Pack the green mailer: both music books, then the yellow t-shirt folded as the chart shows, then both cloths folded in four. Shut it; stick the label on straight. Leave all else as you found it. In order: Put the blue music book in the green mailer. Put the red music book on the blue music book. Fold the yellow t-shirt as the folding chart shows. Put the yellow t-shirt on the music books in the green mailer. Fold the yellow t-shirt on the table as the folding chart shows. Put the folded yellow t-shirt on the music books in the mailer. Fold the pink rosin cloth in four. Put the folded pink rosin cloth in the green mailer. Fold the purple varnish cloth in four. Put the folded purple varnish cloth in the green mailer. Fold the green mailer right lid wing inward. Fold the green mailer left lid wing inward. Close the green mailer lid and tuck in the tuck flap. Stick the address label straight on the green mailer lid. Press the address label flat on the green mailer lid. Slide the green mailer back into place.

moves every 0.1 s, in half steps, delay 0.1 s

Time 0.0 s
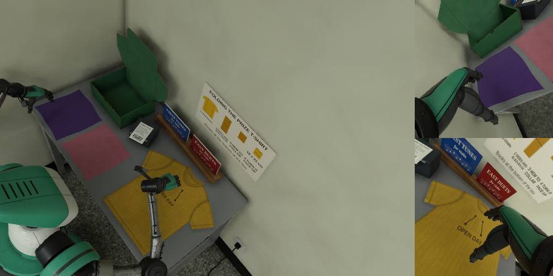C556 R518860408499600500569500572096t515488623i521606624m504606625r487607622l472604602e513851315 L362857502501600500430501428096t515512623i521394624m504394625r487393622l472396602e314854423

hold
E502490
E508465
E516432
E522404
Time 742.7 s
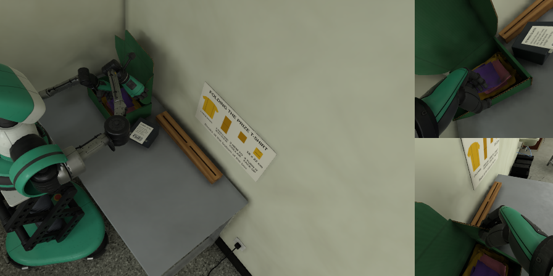C556 R482822519527579555574520436000t517543622i521555624m504559625r487563621l472555609e466780426 L432853528495600494426492433029t514475625i521431626m504431625r488431622l473429609e344843496

L476478584508490494500i500499500m500499500l500499500
L488472576508492494500i500499500m500499500r500498500l500499500
L496464573505494494500m500499500
L499458572505494494500t500501500i500499500m500499500l500499500
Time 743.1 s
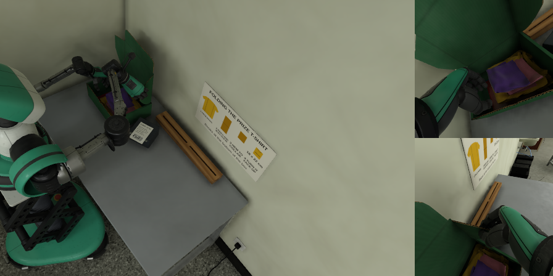C556 R482822519527579555574520436000t517543622i521555624m504559625r487563621l472555609e466780426 L429847544500600499430499429032t515476625i521430626m504430625r488429622l473428609e342840500

L504450572505494497500m500499500
L510444572505496497500t500502500i500499500m500499500r500499500l500498500
L513440569505496497500i500499500m500499500
L514440567504496495500i500498500m500499500r500499500
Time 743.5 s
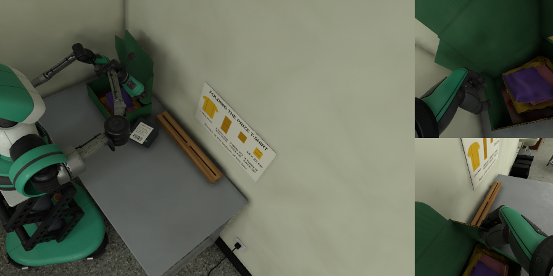C556 R482822519527579555574520436000t517543622i521555624m504559625r487563621l472555609e466780426 L430838557502600502432503427034t515477625i521429626m504429625r488428622l473426609e348834508

L514440564i500499500m500499500
L513440561501498498500t500501500i500499500m500499500r500499499l500499500
L510440556m500499500
L509438555t500502500i500499500m500499500r500498500l500499500
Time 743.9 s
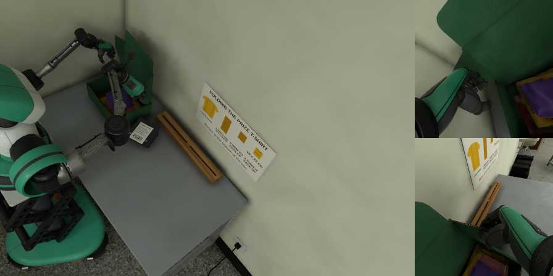C556 R482822519527579555574520436000t517543622i521555624m504559625r487563621l472555609e466780426 L432825571503600503433504426036t515478625i521428626m504428625r488428622l473425609e356824515

L507432553503502500500t500501500
L508430552503506500500t500501500i500499500m500499500l500499500
L511434546501506498500
L512442542501506498500t500501500i500499500m500499500l500499500
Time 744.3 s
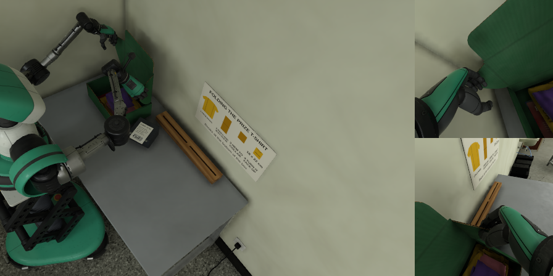C556 R482822519527579555574520436000t517543622i521555624m504559625r487563621l472555609e466780426 L434811581503600503431504428038t515480625i521427626m504427625r488426622l473424609e362812521

L514458536500506500500
L518476531
L523494525500504500500
L525506524501506498500t500499500i500501500m500501500r500501500l500501500
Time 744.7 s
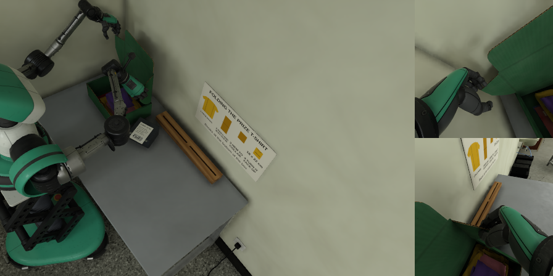C556 R482822519527579555574520436000t517543622i521555624m504559625r487563621l472555609e466780427 L437804589503600502429504430039t515480625i521426626m504426625r488426622l473424609e368803523

Rt507523488r500498500 L526514522502506501500
L524516521502504501500
L520514517500504500500t500499500i500501500m500501500
L515510513
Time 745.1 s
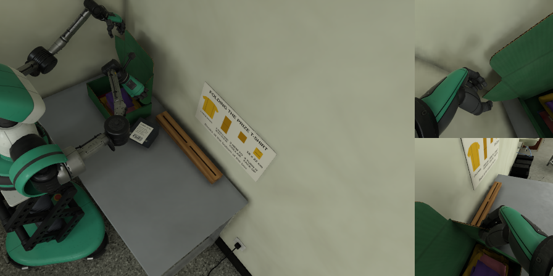C556 R482822519527579555574520436000t517543622i521555624m504559625r487563622l472555609e466780427 L442807593503600502426504433038t515479625i521427626m504427625r488427622l473424609e371798522

L508504506500502500500
L503502503
hold
L500500500
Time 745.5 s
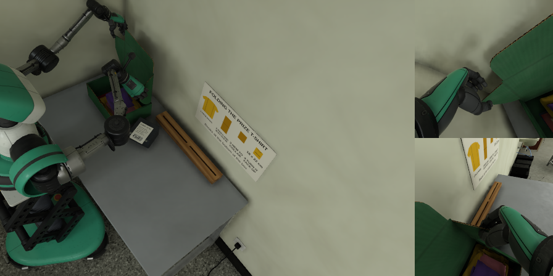C556 R482822519527579555574520436000t517543622i521555624m504559625r487563622l472555609e466780427 L443808594503600502425503434037t515479625i521428626m504428625r488427622l473424609e372797522

Lt500499500i500501500r500501500l500501500
L500506500
L500512500t500498500r500501500l500502500
L499520502t500499500m500501500
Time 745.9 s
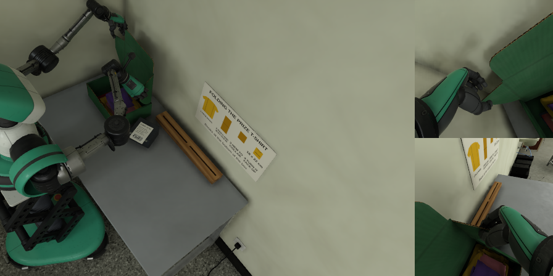C556 R482822519527579555574520436000t517543622i521555624m504559625r487563622l472555609e466780427 L443809594503600502425504434035t515478625i521428626m504428625r488428622l473426609e372798522

L499524502i500501500r500501500
L500528503500502500500m500502500
L502530501t500499500m501500500r500502500l500501500
L500530500i500501500m500501500
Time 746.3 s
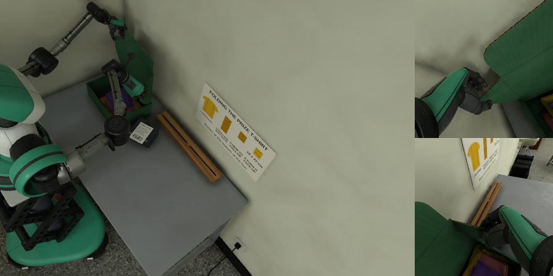C556 R482822519527579555574520436000t517543622i521555624m504559625r487563622l472555609e466780427 L443814595503600502425503434033t515477625i521429626m504429625r488429622l473427609e371801522

L500526500l500502500
L499520502t500499500i500501500m500502500
L500514500500502500500
hold
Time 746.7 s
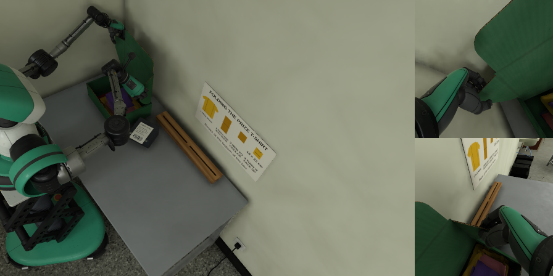C556 R482822519527579555574520436000t517543622i521555624m504559625r487563622l472555609e466780427 L443819595503600502424504435031t515476625i521430626m504431625r488430622l473428609e370803521

hold
hold
Rt506523488m500490495r500497499
hold
L503502500
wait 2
